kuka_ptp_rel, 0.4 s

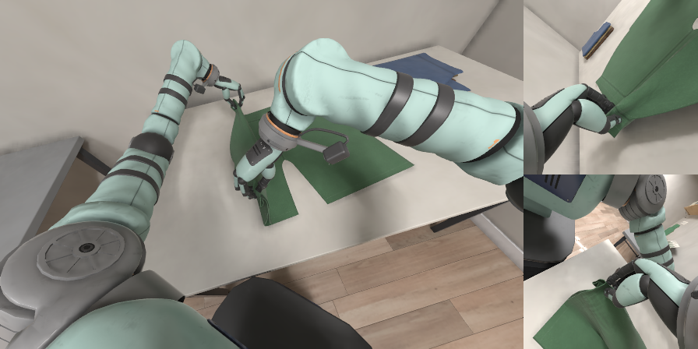R joints 104 17 -61 93 139 -89 -16, 330 154 153, 0 0 -100, -74 67 0, 0, tips 12 41 100, 18 52 105, 2 50 105. L joints 61 55 -1 58 106 -106 -13, 644 427 78, -1 0 -100, -73 68 0, 1, tips 15 -35 103, 18 -49 105, 6 -48 105. Torso joints 149. Base. Head 28 42. Camera 197 42 448, 46 35 -82, 45 -88 -12

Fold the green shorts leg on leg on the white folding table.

R: PTP_REL {A1 0.72, A2 1.85, A3 0.93, A4 -0.53, A5 2.70, A6 -2.01, A7 -0.48}
L: PTP_REL {A1 1.73, A2 -0.47, A3 -0.68, A4 -1.26, A5 -0.48, A6 -0.14, A7 0.16}
L: GRIP(0.0)
